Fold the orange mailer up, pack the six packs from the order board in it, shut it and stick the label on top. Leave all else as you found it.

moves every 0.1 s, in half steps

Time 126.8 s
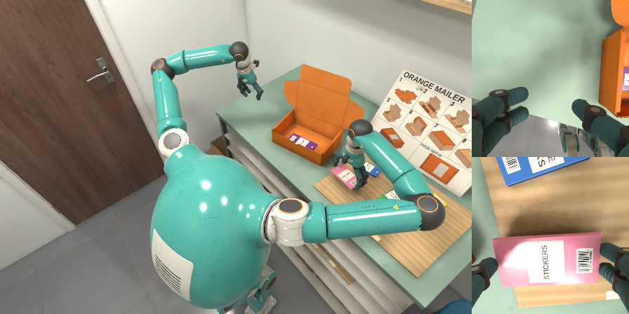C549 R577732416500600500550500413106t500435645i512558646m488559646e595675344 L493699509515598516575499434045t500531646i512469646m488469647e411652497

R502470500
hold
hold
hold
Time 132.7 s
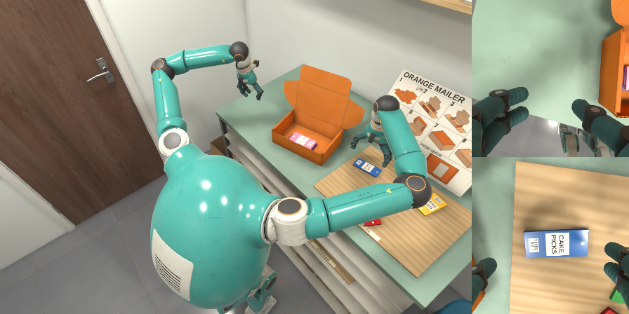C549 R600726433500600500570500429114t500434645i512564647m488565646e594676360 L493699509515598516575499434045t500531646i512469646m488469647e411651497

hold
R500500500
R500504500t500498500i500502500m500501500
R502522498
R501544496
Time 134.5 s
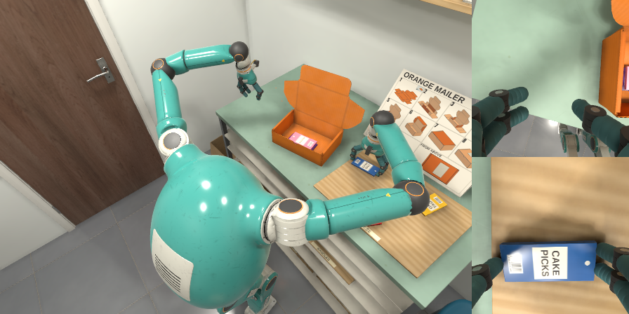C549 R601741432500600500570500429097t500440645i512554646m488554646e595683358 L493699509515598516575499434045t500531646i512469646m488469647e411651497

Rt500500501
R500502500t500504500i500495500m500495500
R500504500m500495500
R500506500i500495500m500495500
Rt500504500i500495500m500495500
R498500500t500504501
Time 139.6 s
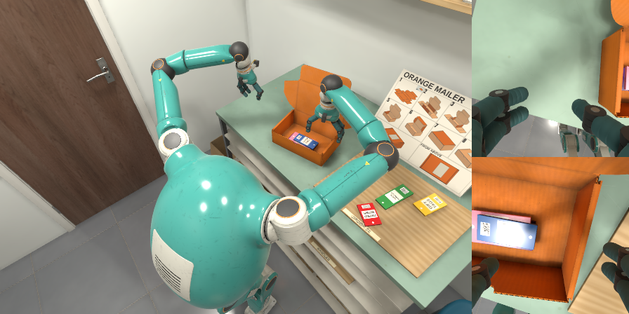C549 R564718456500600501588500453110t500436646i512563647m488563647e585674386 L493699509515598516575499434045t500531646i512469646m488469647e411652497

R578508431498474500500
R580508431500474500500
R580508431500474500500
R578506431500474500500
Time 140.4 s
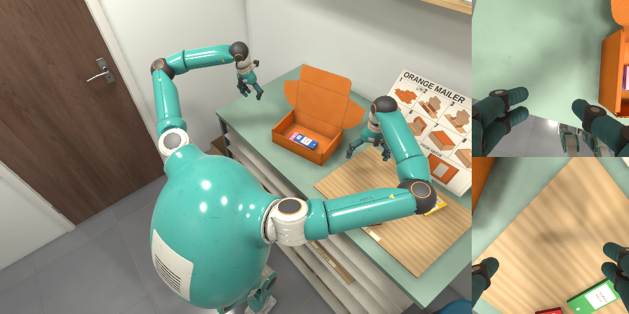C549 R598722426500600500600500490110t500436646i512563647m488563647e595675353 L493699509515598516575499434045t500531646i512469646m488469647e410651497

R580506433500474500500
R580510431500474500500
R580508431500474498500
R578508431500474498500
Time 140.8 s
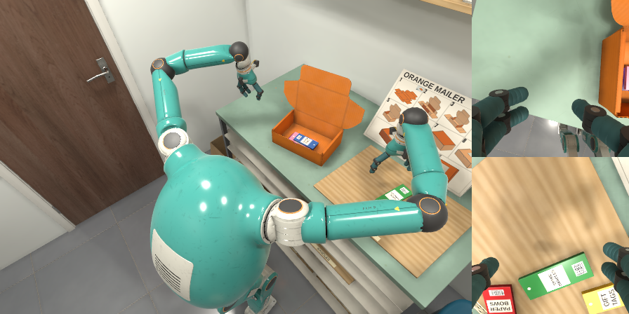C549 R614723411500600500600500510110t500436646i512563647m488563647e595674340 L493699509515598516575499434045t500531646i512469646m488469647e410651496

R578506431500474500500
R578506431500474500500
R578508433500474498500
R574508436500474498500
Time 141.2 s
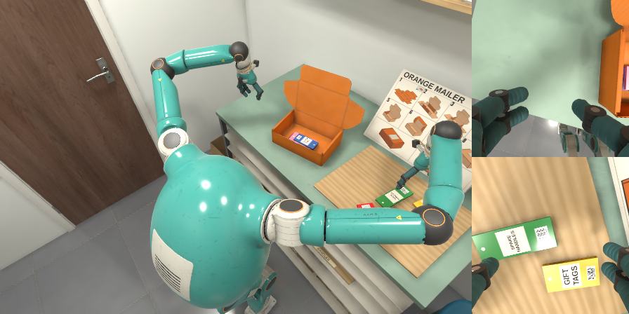C549 R629724398499600500596501526110t500436646i512563647m488563647e594674333 L493699509515598516575499434045t500531646i512469646m488469647e410651496

R561506445500480498500
R543504460500486498500
R523502479500492500500
hold
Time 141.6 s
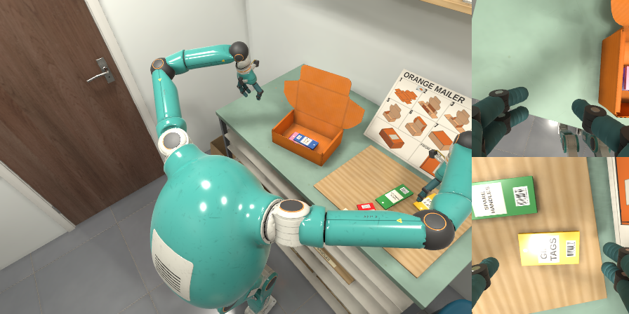C549 R641725388500600500592500539110t500436646i512563647m488563647e593674331 L493699509515598516575499434045t500531646i512469646m488469647e410651496

hold
hold
R498522498
R497544496500502500500
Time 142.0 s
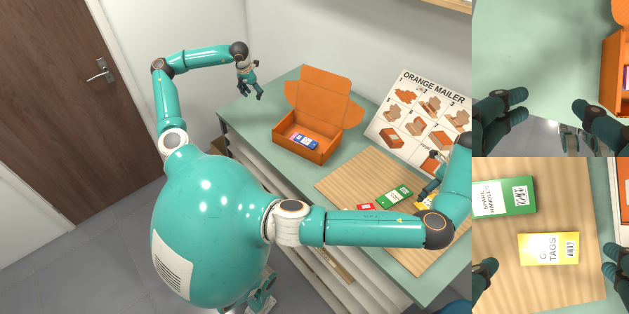C549 R641727387500600500592500540110t500436646i512563647m488563647e594674330 L493699509515598516575499434045t500531646i512469646m488469647e411651496

R497558496
R497558496500502500500
R498550498
R498536500
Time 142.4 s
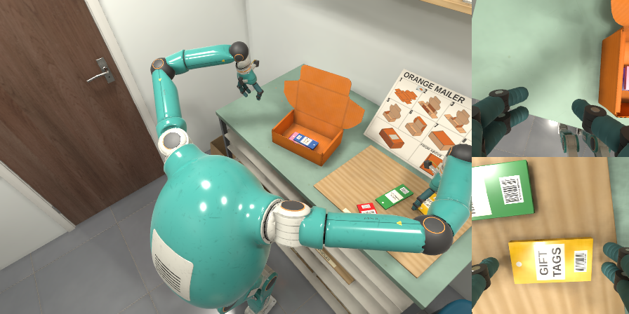C549 R640739387499600500592501538110t500436646i512563647m488563647e594678329 L493699509515598516575499434045t500531646i512469646m488469647e411651496

R498518500
R500506500
R500504500500500500500
hold
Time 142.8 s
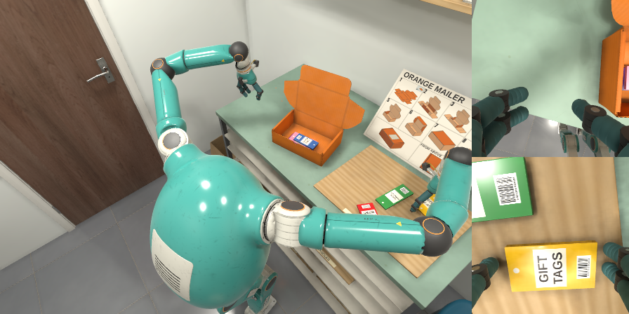C549 R640741387500600500592500538110t500436646i512563647m488563647e594679329 L493699509515598516575499434045t500531646i512469646m488469647e410651496

R500504500
Rt500505499i500496500m500497499
R500500500t500513500i500488500m500489500
R500496500i500488500m500488500
Ri500487500m500487500
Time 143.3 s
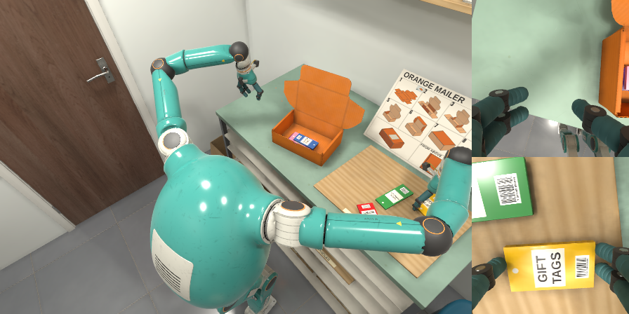C549 R640741387500600500592500538093t500445646i512554646m488555647e594679329 L493699509515598516575499434045t500531646i512469646m488469647e411651496

Rt500499500i500499500m500488500
Rt500496500i500499500m500500501
hold
Rt500501500i500495500m500499500
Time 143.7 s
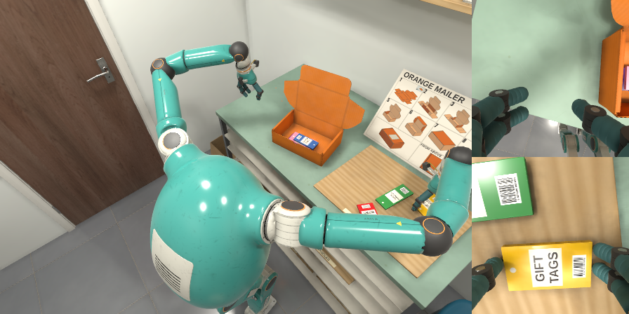C549 R640740387500600500592500538094t500441646i512552646m488553647e594678329 L493699509515598516575499434045t500531646i512469646m488469647e410651496

Rt500504500m500496499
hold
Rt500504500m500497500
Ri500496500
hold
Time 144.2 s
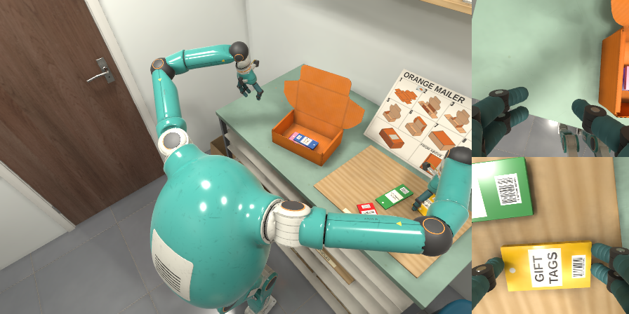C549 R640740387500600500592500538091t500442645i512550646m488551646e594678329 L493699509515598516575499434045t500531646i512469646m488469647e410651496

R500504500
R500506500e500496500
R500502500e500496500
R500498500e500498500
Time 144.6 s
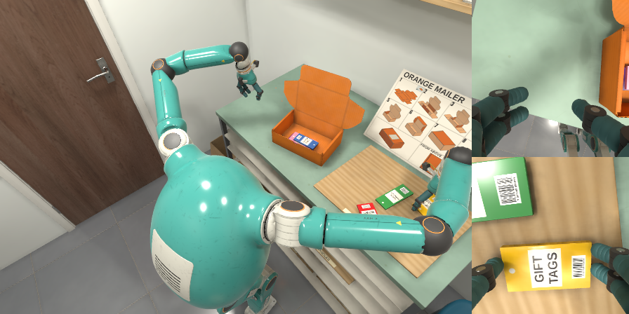C549 R640740387500600500592500538091t500442645i512550646m488550646e594678329 L493699509515598516575499434045t500531646i512469646m488469647e411652497

R500492500e500492502
R500482500e500492502
R500462500
R500450498
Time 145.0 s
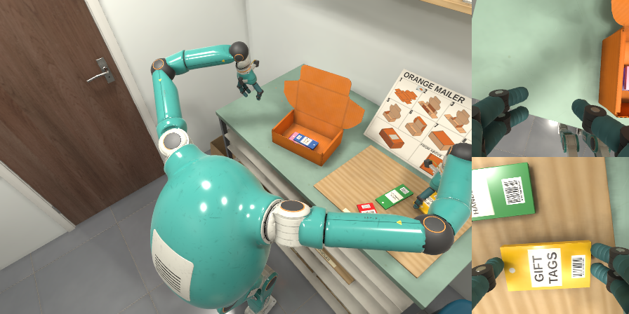C549 R640735387500600500592500538091t500442645i512550646m488550646e593676329 L493699509515598516575499434045t500531646i512469646m488469647e411652497

R500444500
R500450500
R500470500
R500490500
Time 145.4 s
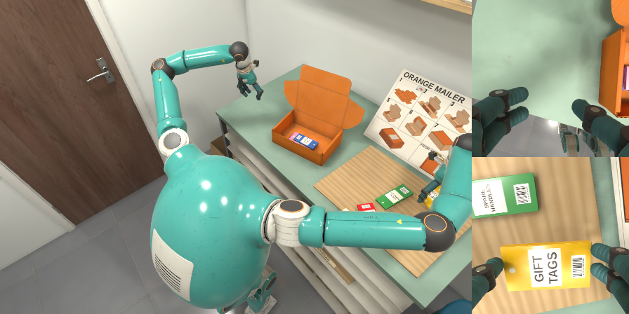C549 R640727387500600500592500538091t500442645i512550646m488550646e593673329 L493699509515598516575499434045t500531646i512469646m488469647e411652497

hold
hold
R482494517500506500500
R462486535500512500500
R442478552500518500500
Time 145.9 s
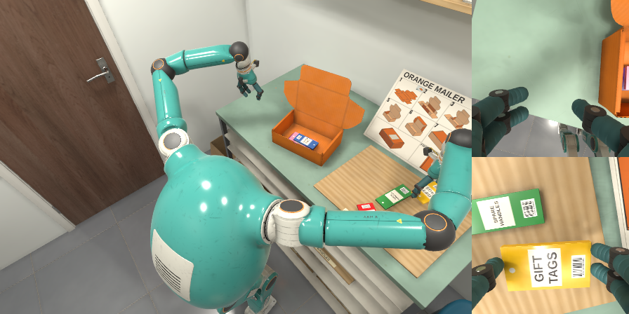C549 R636725390500600500594500534091t500442645i512550646m488550646e593673330 L493699509515598516575499434045t500531646i512469646m488469647e411652497

R430476564500524500500
R424476569500526502500
R424476569500526502500
R422478569500526502500
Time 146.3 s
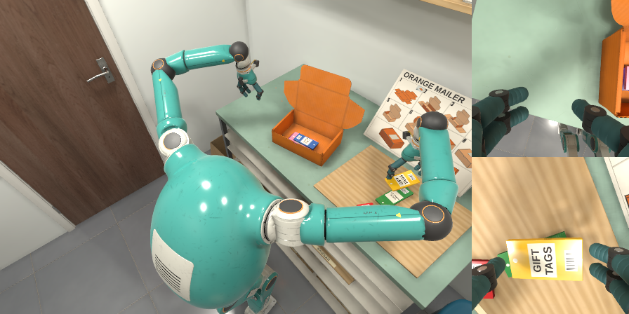C549 R621720404500600500599500516088t500444645i512548646m488549647e594673336 L493699509515598516575499434045t500531646i512469646m488469647e411652497

R422482569498526500500t500504500i500497500m500497500e505496550
R423488571498526500500i500497500m500497500e501492554
R423492571500528502500t500508500i500495500m500495500e502502558
R421492571502528502500t500506500m500495500e498498563
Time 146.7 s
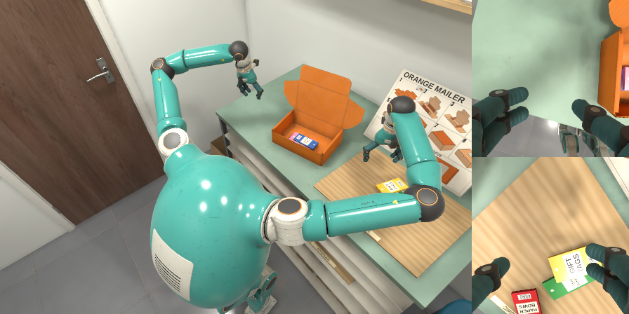C549 R602717421500600500600500494077t500450645i512544646m488545647e595671347 L493699509515598516575499434045t500531646i512469646m488469647e410651496

R420506569498526502500t500505500e497510567
R423492573502526500500t500503500e491498572
R420502569500528502500t500503500
R422500569500528502500t500504500
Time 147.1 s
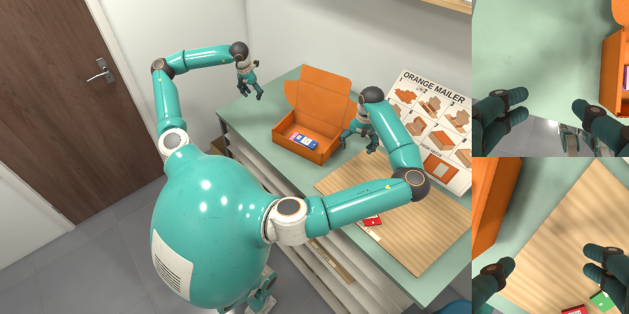C549 R585717437500600500597500474071t500454645i512542646m488543647e593673362 L493699509515598516575499434045t500531646i512469646m488469647e411651497

R423500571500526500500t500502500i500498500m500497500
R421500571500526500500t500502500i500500501m500499500
R421500571500526500500
R423500571500526500500i500501500m500501500
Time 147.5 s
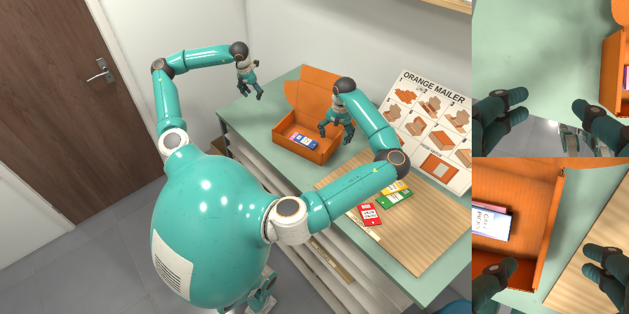C549 R569717452500600499590500456068t500457645i512542647m488541647e588673380 L493699509515598516575499434045t500531646i512469646m488469647e411651497

R422502569500526500500
R420500569500528502500
R424504569502526502500
R437526557502522500500
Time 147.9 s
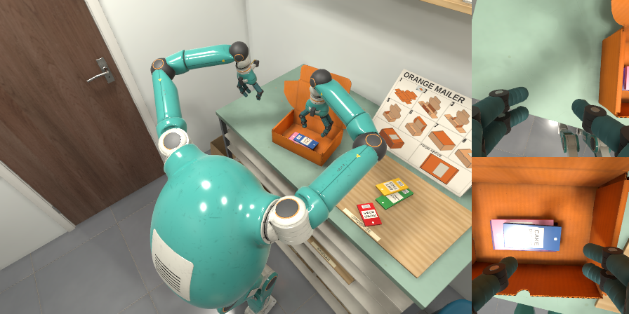C549 R552718467500600500579500439068t500457645i512542646m488542647e577673396 L493699509515598516575499434045t500531646i512469646m488469647e411651497

R453550543500516500500
R475568524500508500500
R491570507
R500560500
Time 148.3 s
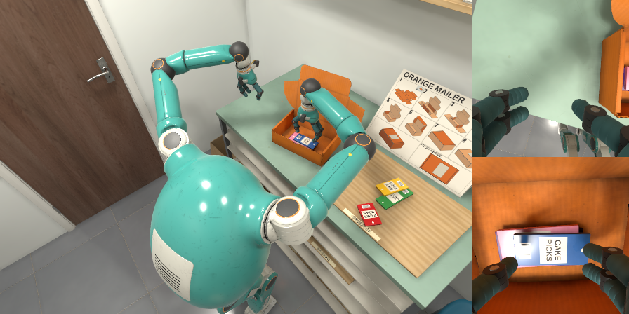C549 R547731471500600499576500435068t500457645i512542646m488542647e573679402 L493699509515598516575499434045t500531646i512469646m488469647e411651497

R500542500
R500522500
R500506500
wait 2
R500500500
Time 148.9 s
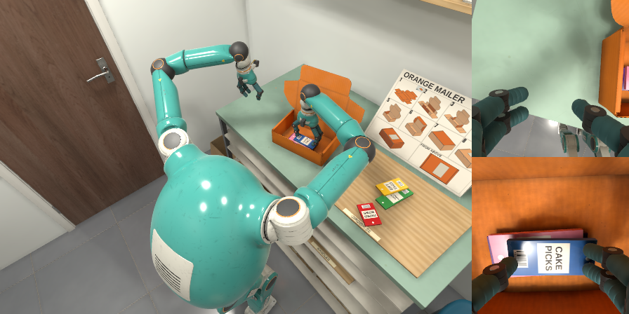C549 R548736471500600500576500435068t500457645i512542646m488542647e573682402 L493699509515598516575499434045t500531646i512469646m488469647e411651497

R500496500t500496500i500504500m500504500
R500478500t500488500i500513500m500513500
R500452500t500485500i500515500m500515500
R503426494500502500500t500489500i500511500
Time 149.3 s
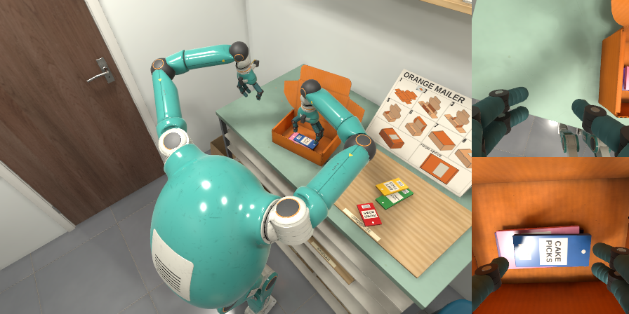C549 R548731471500600500576500435088t500447646i512552647m488552647e573679402 L493699509515598516575499434045t500531646i512469646m488469647e411651497

R508414483500504500500
R522434453500512500500
R536466423500518500500
R544488405498522500500
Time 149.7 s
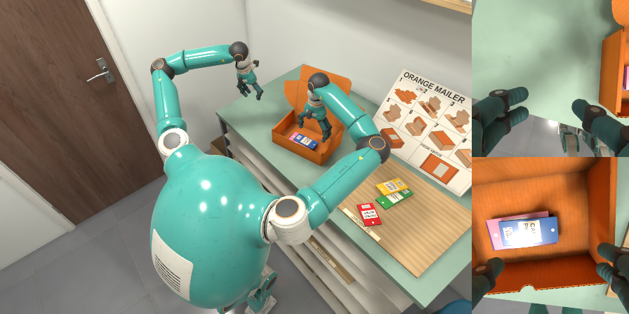C549 R552717462500600501571500429098t500442645i512557647m488557647e579673394 L493699509515598516575499434045t500531646i512469646m488469647e410651497

R546496403498524500500
R544500403498524502500
R543500401498524502500
R543500401498524500500e535492398
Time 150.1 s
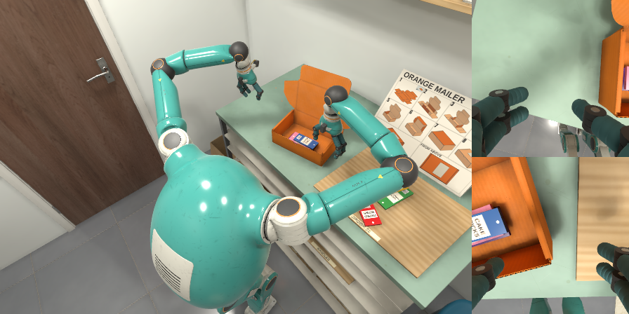C549 R561717441500600500557501418098t500442645i512557647m488557647e590673373 L493699509515598516575499434045t500531646i512469646m488469647e410651497

R546502403498524500500e526486396
R544504403500524500500
R544506403500522500500
R544510403498522500500
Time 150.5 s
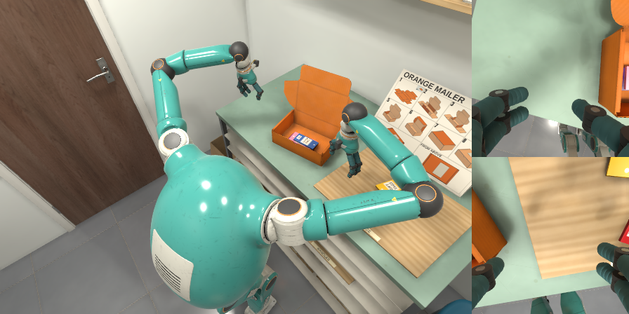C549 R572718417500600501540501408098t500442645i512557647m488557647e595670349 L493699509515598516575499434045t500531646i512469646m488469647e410652497

R546514403498524500500
R544518405498524500500
R544520405498522500500
R544520405500522500500
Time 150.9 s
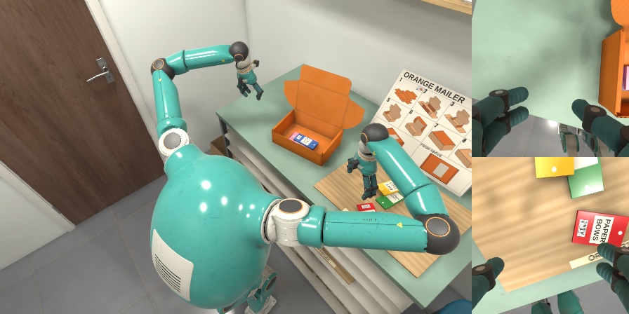C549 R580721399500600500525500403098t500442645i512557647m488557647e591667325 L493699509515598516575499434045t500531646i512469646m488469647e410652497

R540520410500522500500
R532518425500518500500
R525512446498514500500
R514506472
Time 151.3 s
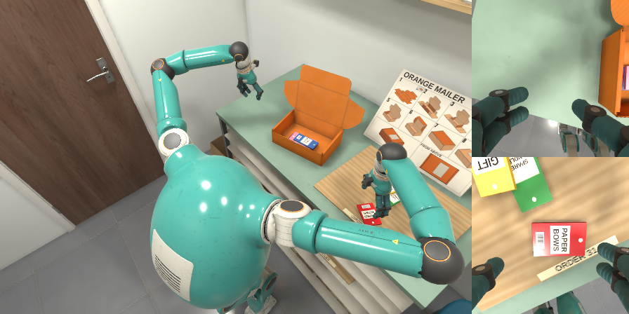C549 R587725382500600500512500401098t500442645i512557647m488557647e583661308 L493699509515598516575499434045t500531646i512469646m488469647e410652497

R505502491
R500502500500500500500
hold
hold
R501522494500502500500
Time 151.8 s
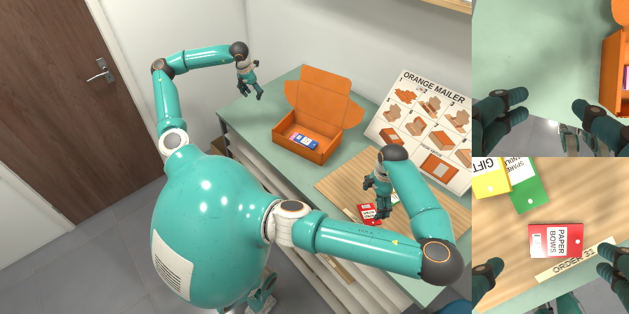C549 R588725381500600500511500401098t500442645i512557647m488557647e582661307 L493699509515598516575499434045t500531646i512469646m488469647e411652497

R503546492500504500500
R505558489500506500500
R503560492
R501550496
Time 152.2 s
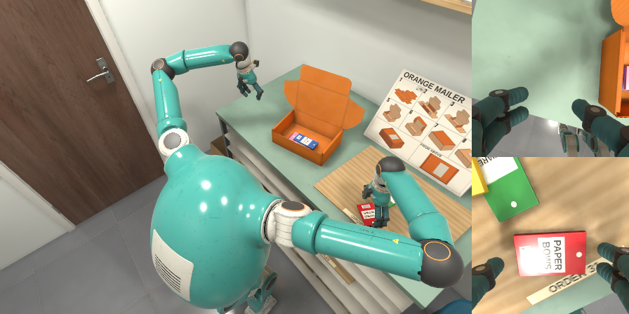C549 R588738379500600500508500400098t500442645i512557647m488557647e582662307 L493699509515598516575499434045t500531646i512469646m488469647e411652497

R500538500500502500500
R500520500
hold
hold
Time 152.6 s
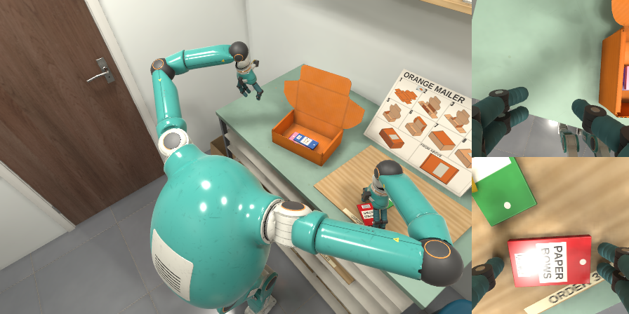C549 R588741379500600499507499400098t500442645i512557646m488557646e583664308 L493699509515598516575499434045t500531646i512469646m488469647e411652497

hold
R500502500502500500500t500510500i500491500m500491500
Rt500513500i500487500m500488500
R500500500m500487500
Ri500487500m500487500
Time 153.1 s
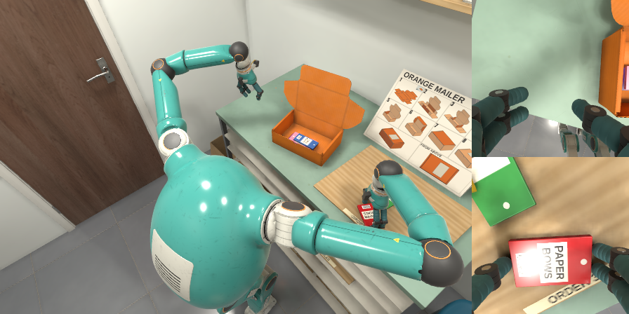C549 R588741379500600499507499400082t500451645i512550646m488550646e583664308 L493699509515598516575499434045t500531646i512469646m488469647e411652497

Rt500494500i500499500m500499500
Rt500498501i500497501m500497501
Rt500501501i500497501
Rt500506500i500493500m500493500
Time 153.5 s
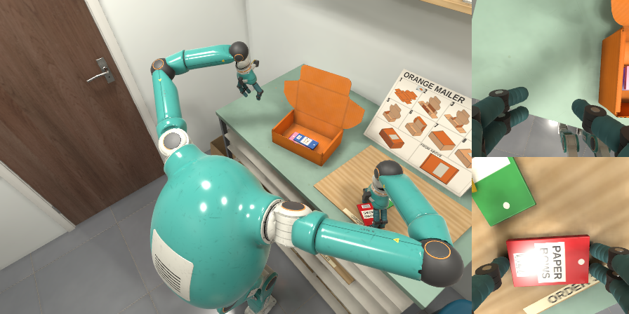C549 R588741379500600499507499400083t500449646i512549647m488549647e583663307 L493699509515598516575499434045t500531646i512469646m488469647e411652497

R500506502m500493500
R500508502i500492500
R500506502m500493500
R500502502
R500494502t500505500
R500484502
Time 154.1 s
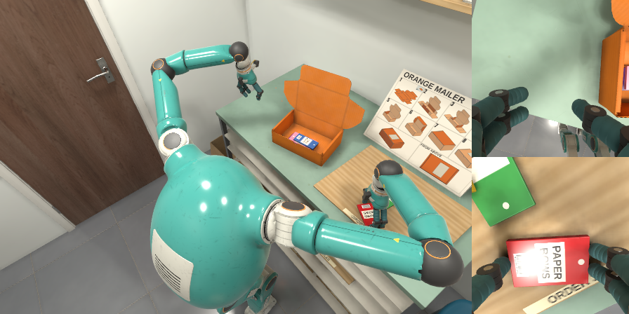C549 R588740379500600499507499400081t500449646i512547646m488547646e583664308 L493699509515598516575499434045t500531646i512469646m488469647e411652497

R500464500
R500448500
R500444500
R500450500
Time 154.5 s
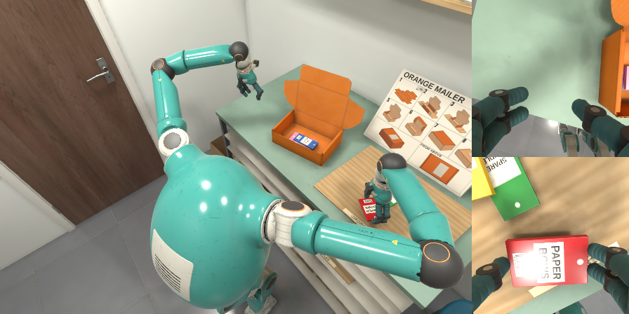C549 R588732379500600500507500400081t500449646i512546647m488546646e581661306 L493699509515598516575499434045t500531646i512469646m488469647e411652497

R500470500
R500490500
hold
R500500500
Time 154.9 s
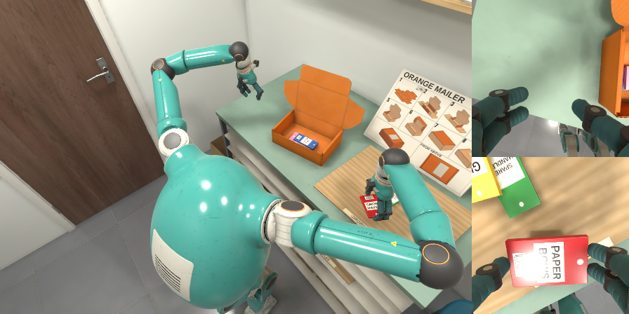C549 R588727379500600500507500400081t500449646i512546647m488546646e581660305 L493699509515598516575499434045t500531646i512469646m488469647e411652497

R498498502
R490490519500494500500
R482482543500490500500
R473472566500484500500e538522561
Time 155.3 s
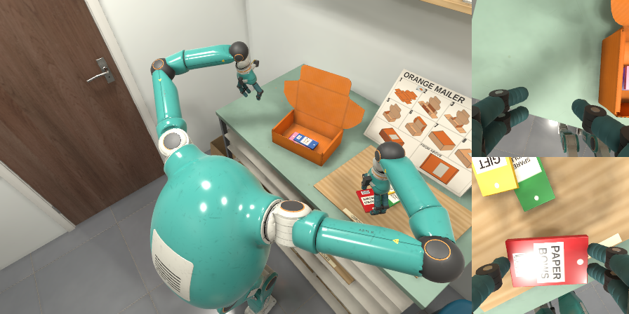C549 R586725383500600500510500401081t500449646i512546647m488546646e584662309 L493699509515598516575499434045t500531646i512469646m488469647e411652497

R464466581500480500500e543524583
R459468588500478500500e541524597
R460476590500478500500e535524608
R460484592500476500500e527524609
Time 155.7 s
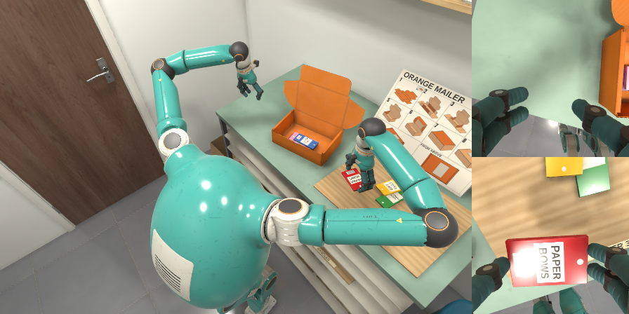C549 R577718404500600500528500404081t500449646i512546647m488546646e592667329 L493699509515598516575499434045t500531646i512469646m488469647e411652497

R458492594500476500500e517518615
R456496597500476500500
R458500594500476500500
R458500594502476500500
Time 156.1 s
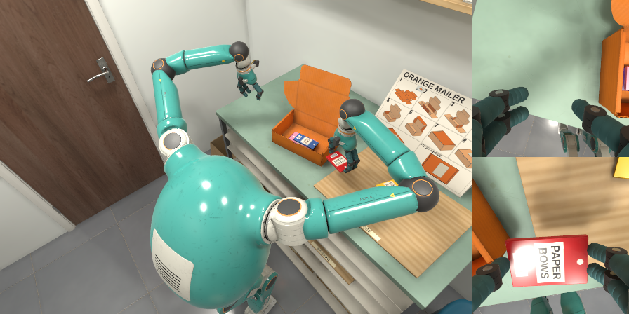C549 R568717425500600499545499411081t500449646i512546647m488546646e594671354 L493699509515598516575499434045t500531646i512469646m488469647e411652497

R458500594502476500500
R458500594500478500500
R458500594500478500500
R458500594502476500500
